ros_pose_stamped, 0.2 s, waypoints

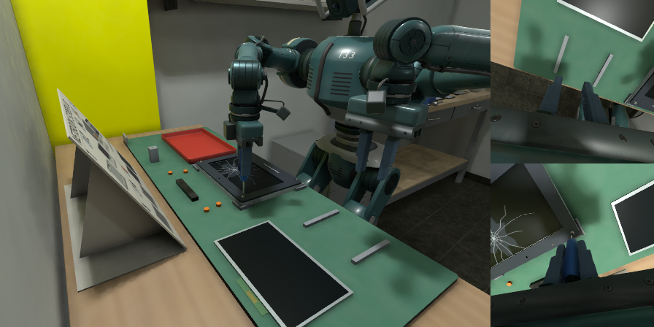R 512 135 110, 0 0 -100, 27 96 0, 17. L 397 378 181, 0 0 -100, 15 -99 0, 30. Base. Camera 834 639 392, -49 -77 -41, -84 53 2
right_pose: {position: {x: 0.5118, y: 0.1347, z: 0.1098}, orientation: {x: 0.136, y: 0.991, z: -0.001, w: 0.000}}
right_gripper: {position: 0.0173}
left_pose: {position: {x: 0.3969, y: 0.3783, z: 0.1810}, orientation: {x: -0.997, y: -0.073, z: 0.001, w: 0.000}}
left_gripper: {position: 0.0299}
base: {forward: 0.0000, left: 0.0000, turn_left: 0.000}

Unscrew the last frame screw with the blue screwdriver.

right_pose: {position: {x: 0.5121, y: 0.1350, z: 0.1028}, orientation: {x: -0.097, y: 0.995, z: -0.001, w: 0.001}}
right_gripper: {position: 0.0000}
left_pose: {position: {x: 0.3977, y: 0.3784, z: 0.1807}, orientation: {x: -0.997, y: -0.073, z: 0.001, w: 0.000}}
base: {forward: -0.0001, left: 0.0000, turn_left: 0.000}
